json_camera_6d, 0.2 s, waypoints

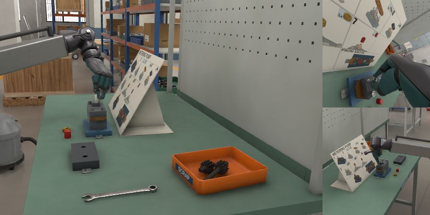R -227 -46 1179, -17 98 5, 82 17 -54, 0, tips 15 38 122, 16 61 122, 7 32 71, -8 28 65, -17 31 57. Base. Camera 388, 3 -96 -26
{"arm": {"position": [-0.227, -0.046, 1.179], "rotation": [0.544, 0.052, 0.837, 0.821, 0.173, -0.544], "gripper": 0.000, "thumb": [0.015, 0.038, 0.122], "index": [0.016, 0.061, 0.122], "middle": [0.007, 0.032, 0.071], "ring": [-0.008, 0.028, 0.065], "little": [-0.017, 0.031, 0.057]}, "base": [0.000, 0.000, 0.000]}

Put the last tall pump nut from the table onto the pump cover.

{"arm": {"position": [-0.227, -0.042, 1.180], "rotation": [0.551, 0.054, 0.833, 0.816, 0.174, -0.551], "gripper": 0.000, "thumb": [0.016, 0.050, 0.117], "index": [0.018, 0.052, 0.120], "middle": [0.007, 0.032, 0.071], "ring": [-0.008, 0.028, 0.063], "little": [-0.017, 0.031, 0.057]}, "base": [0.000, 0.000, 0.000]}
